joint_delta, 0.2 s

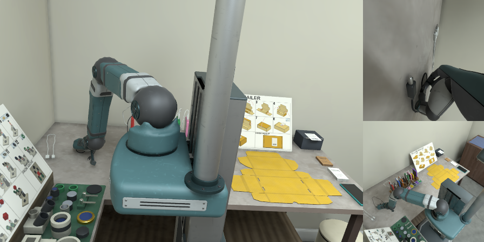R joints 61 81 81 -45 -65, 366 -603 1, -19 -78 -60, 97 -26 3, 5, tips 17 33 106, 18 60 108, 6 45 63. Torso joints 767. Base. Camera 63 740 707, -10 -93 -37, -99 7 10

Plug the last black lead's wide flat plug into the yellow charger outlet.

R500499500503504495t501513493i503484490m500500500 B500500500
